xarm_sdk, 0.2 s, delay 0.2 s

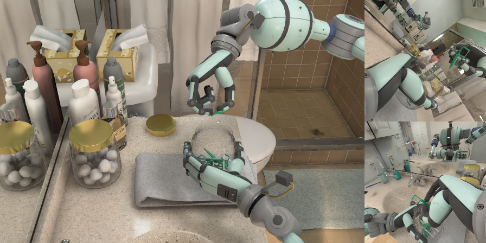R 539 -286 228, -19 66 -73, 96 27 0, 2, tips 18 34 106, 19 58 108, 6 44 65, -10 43 58. L 534 -297 140, -2 -100 1, -100 2 0, 89, tips 16 2 124, 21 -105 120, 4 -99 127, -12 -105 122. Camera 635 342 688, -4 -80 -60, -100 5 1
right.set_servo_cartesian([538.9, -285.5, 228.2, 179.8, -43.0, 106.1])
right.set_gripper_position(17)
right.move_thumb(17.6, 34.2, 106.5)
right.move_index(18.8, 58.0, 107.8)
right.move_middle(6.4, 44.4, 64.6)
right.move_ring(-10.0, 42.5, 57.5)
left.set_servo_cartesian([534.1, -296.5, 139.6, 8.0, -89.4, 80.8])
left.set_gripper_position(784)
left.move_thumb(15.6, 1.6, 124.1)
left.move_index(21.1, -104.9, 120.5)
left.move_middle(4.1, -99.0, 126.5)
left.move_ring(-12.4, -105.3, 121.5)

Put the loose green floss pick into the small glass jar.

right.set_servo_cartesian([539.3, -274.4, 191.7, 180.6, -44.5, 104.4])
right.set_gripper_position(4)
right.move_thumb(18.6, 36.7, 105.5)
right.move_index(18.8, 55.0, 106.8)
right.move_middle(6.4, 44.3, 66.1)
right.move_ring(-10.0, 41.5, 59.0)
left.set_servo_cartesian([534.2, -296.8, 140.0, 7.6, -89.5, 81.2])
left.set_gripper_position(651)
left.move_thumb(12.4, -31.3, 122.1)
left.move_index(20.7, -86.9, 124.5)
left.move_middle(5.4, -76.0, 125.3)
left.move_ring(-10.5, -93.2, 123.8)
